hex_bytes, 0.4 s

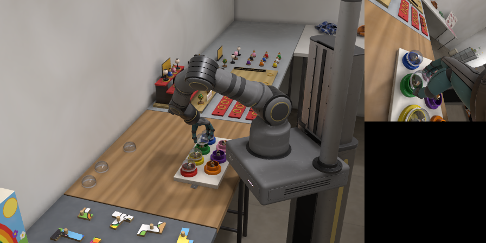R 49 859 1489, 0 100 -1, 84 0 54, 45, tips 13 10 104, 17 67 105, 3 67 105. Base. Camera 936, -2 46 89, 100 3 0

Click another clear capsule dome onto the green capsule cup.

8027D685C6DE80F8029F9800800800800800800800800800800800800
